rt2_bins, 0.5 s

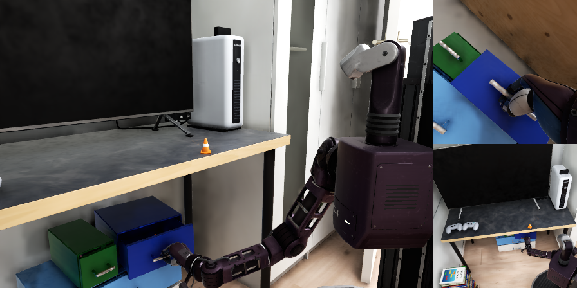R 576 -273 343, 59 -54 -60, 44 -41 80, 0, tips 13 44 100, 17 48 105, 3 38 103, -11 40 103, -23 45 92. Camera 431 667 933, -3 -98 -21, -100 3 0

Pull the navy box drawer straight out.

0 94 175 127 128 128 128 255 124 103 142 129 142 135 127 134 132 128 128 128 128 129 128
